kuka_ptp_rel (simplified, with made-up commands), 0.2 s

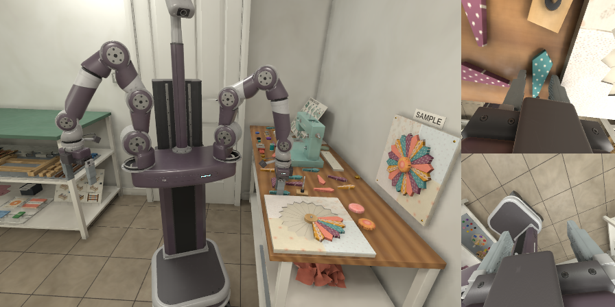R joints 81 -11 20 138 0 32 -48, 93 -393 128, 0 0 -100, -56 -83 0, 94. L joints 57 3 43 120 -1 14 13, 194 394 20, 0 0 -100, 93 -36 -1, 40. Torso joints 611. Base. Camera 1017 -108 576, -88 29 -38, 30 95 3

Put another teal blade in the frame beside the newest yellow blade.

L: PTP_REL {A1 0.04, A2 0.18, A3 0.05, A4 -0.13, A5 0.01, A6 -0.02, A7 -0.05}
L: GRIP(19.3)
